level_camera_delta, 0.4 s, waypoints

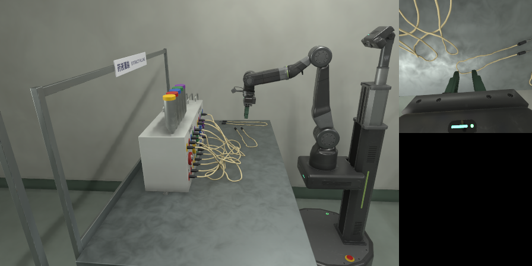R 255 498 1569, -9 100 1, 11 0 99, 30. Base. Camera 686, -2 36 93, 100 5 0

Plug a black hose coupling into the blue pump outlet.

R491522581501545504500 B500500500
